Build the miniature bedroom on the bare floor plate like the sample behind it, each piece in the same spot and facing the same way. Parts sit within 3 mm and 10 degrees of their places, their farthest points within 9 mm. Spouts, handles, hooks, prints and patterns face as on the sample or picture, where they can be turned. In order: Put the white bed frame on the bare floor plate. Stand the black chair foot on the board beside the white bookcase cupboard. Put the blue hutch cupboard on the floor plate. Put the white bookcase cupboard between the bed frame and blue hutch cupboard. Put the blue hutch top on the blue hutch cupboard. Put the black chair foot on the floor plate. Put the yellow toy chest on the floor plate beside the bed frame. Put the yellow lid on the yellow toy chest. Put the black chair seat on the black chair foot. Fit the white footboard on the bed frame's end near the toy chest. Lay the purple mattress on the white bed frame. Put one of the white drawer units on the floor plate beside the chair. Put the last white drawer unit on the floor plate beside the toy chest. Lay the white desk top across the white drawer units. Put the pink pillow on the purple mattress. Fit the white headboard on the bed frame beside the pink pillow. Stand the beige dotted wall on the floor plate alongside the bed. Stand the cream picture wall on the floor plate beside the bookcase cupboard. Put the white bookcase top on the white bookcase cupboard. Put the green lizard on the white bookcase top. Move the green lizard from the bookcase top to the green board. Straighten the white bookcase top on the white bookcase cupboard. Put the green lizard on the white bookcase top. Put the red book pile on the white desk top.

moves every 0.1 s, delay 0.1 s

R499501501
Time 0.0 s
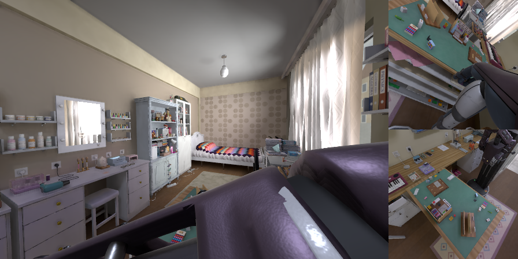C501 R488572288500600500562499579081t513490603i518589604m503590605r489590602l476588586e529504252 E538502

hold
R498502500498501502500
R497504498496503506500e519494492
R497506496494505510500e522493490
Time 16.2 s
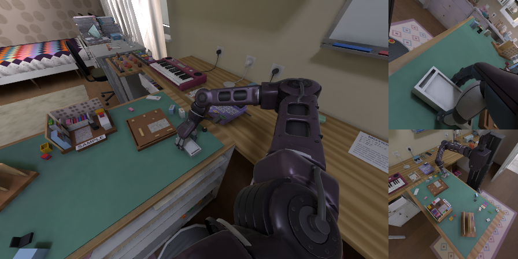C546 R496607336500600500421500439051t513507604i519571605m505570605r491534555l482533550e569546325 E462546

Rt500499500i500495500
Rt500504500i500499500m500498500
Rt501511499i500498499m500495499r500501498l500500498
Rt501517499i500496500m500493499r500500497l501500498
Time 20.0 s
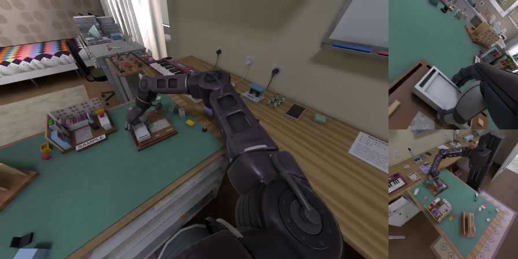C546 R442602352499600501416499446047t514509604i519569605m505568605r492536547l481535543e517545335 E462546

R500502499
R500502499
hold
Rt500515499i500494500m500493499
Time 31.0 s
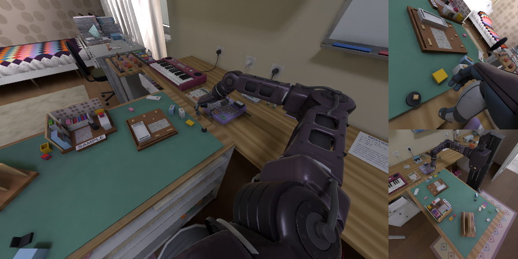C546 R514595370500600500407500537040t512513604i520566606m505566605r492533555l482533550e583549315 E462546

R499500491500490500500
R499500487500486500500i500501500
R500500484500484500500
R500500483500482500500
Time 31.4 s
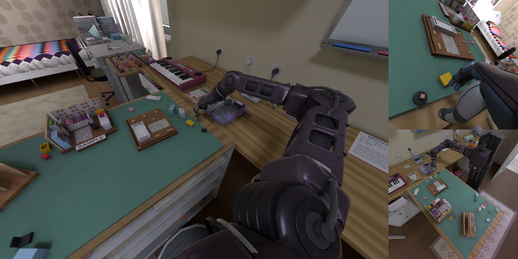C546 R514596366500600500402500521042t512512604i520567605m505566605r492533555l482533550e583549315 E462546

R500501484500481500500
R500502485500482500500
R500504486500484500500
R500508490500488500500
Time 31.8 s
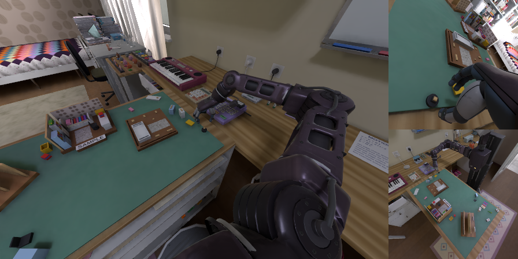C546 R514596360500600500400500495042t512512604i520567606m505567605r492533555l482533550e583549315 E462546

R499511495500493500500
R499508497
hold
R500501498
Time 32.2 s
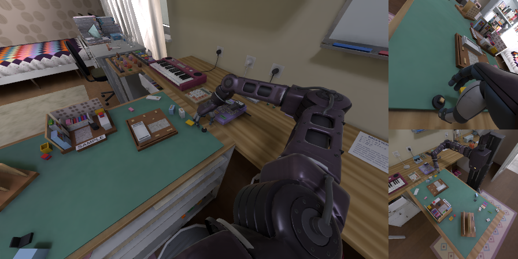C546 R514600358500600500401500486042t512512604i520567606m505567605r492533555l482533550e582549316 E462546

hold
R500501498500499500500
R500508498500496500500
R500516499499493499500
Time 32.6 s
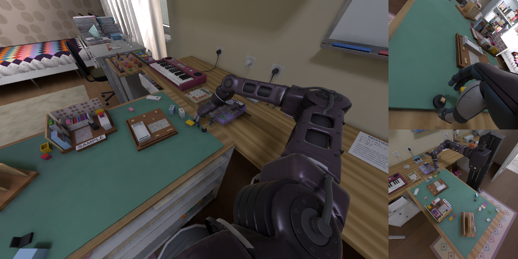C546 R514602358500600500401500483042t512512604i520567606m505567605r492533555l482533550e581549316 E462546

R500518499
R500516498500498500500
R500509498
hold
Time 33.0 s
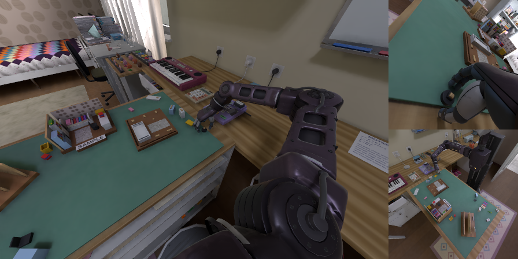C546 R514608358500600499402500479042t512512604i520567605m505566605r492533555l482533550e580550318 E462546

hold
Rt500505500i499495500m500496500
hold
Rt500505500m500496500
Rt500504500i500494499m500496500
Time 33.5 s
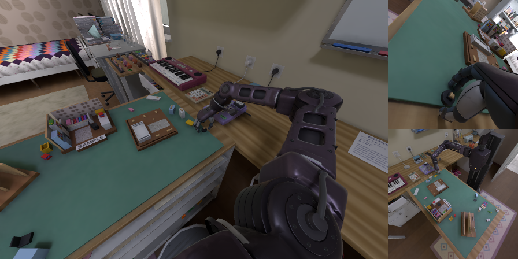C546 R514608358500600499402500478037t512515604i520566606m505564605r492533555l482533550e580550318 E462546

Rt500504500m500496500
Rt500504500i500494500m500496501
Rt500504500i500496500m500496500
Rt500504500i500496500m500495500
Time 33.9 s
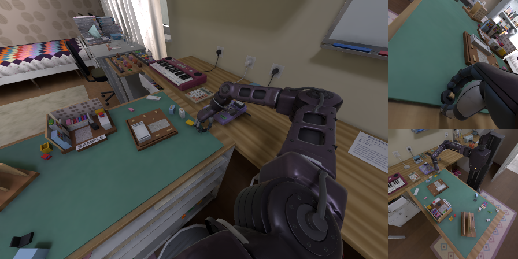C546 R514608358500600500402500478028t513520604i520560605m505560605r492533555l482533550e580550318 E462546

Rt500504500i500495500m500495500
Rt500504500m500495500
Rt500499500i499500500m500494500
hold
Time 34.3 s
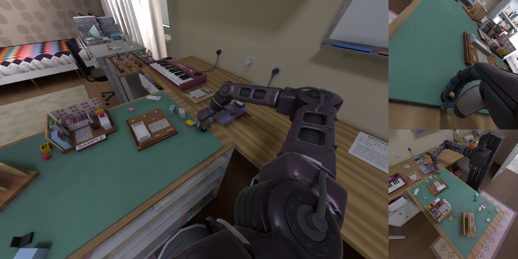C546 R514608358500600500402500478023t512523605i521557606m505559606r492533555l482533550e580550318 E462546

Rm500493500
Rm500493499
Rm500493499
Rm500492499
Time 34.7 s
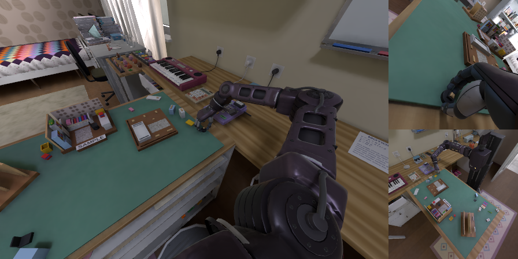C546 R514608359500600500402500478023t512521605i519558605m506557606r492533555l482533550e580550318 E462546

hold
Rt500504499i500499499m499496498
Rt501510498i500496499m499495497r500501499l500500498
Rt501515496i500494499m499493497r500500497l501500498
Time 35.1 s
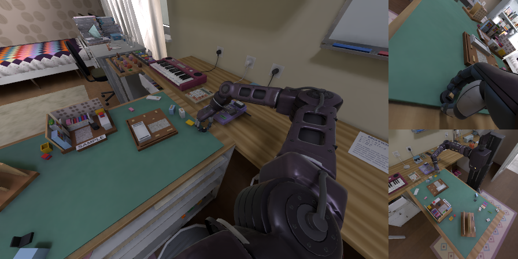C546 R514608359500600500402500478022t513521605i519557605m506554606r492533555l482533550e580550318 E462546

R501498498m500492497
R501490498i499494499r500500498l501501498
R500487499t500509498i499495499m500493498r500500498
Rt500507498i499496499m500495498r500500498l500500498
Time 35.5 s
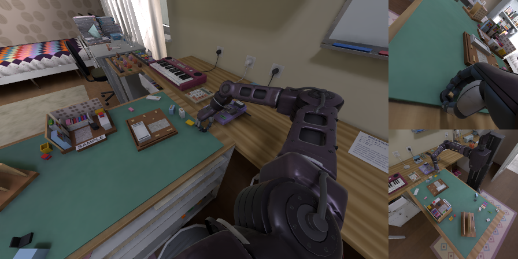C546 R515606358500600500402500479018t513524604i520556605m505554605r492533552l483533548e580550318 E462546

Rr500500498l500500498
Rr500500498
Rr500500498l500500498
R496495499500502500500
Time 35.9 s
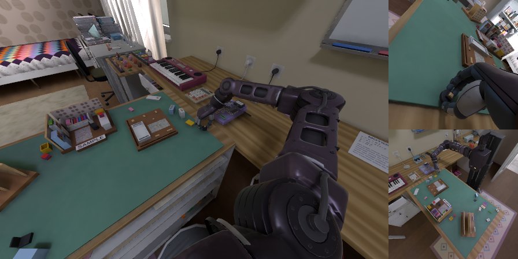C546 R515604358500600500402500479019t513523604i520556605m506554605r492534550l482533546e580550318 E462546

R490487500500506500500
R481483502500510500500r499501499l500501499
R473485505501514500500e489490507
R468489507500516500500
